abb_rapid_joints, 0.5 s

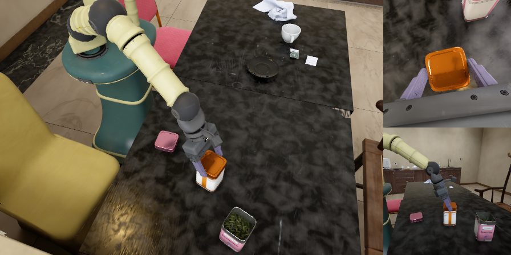R joints -50 54 13 70 -8 33 -10, 426 600 877, 13 40 -91, 95 -32 0, 81. Torso joints 607. Camera 856 661 1625, -58 -17 -80, -28 96 0
MoveAbsJ [-49.9,53.9,13.2,70.3,-7.8,32.8,-9.8], vmax, fine, tool0;
g_MoveTo 80.8;
Set_torso [606.8];

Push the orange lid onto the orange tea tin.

MoveAbsJ [-49.9,54.0,13.2,69.7,-7.8,33.9,-9.8], vmax, fine, tool0;
g_MoveTo 65.6;
Set_torso [605.9];
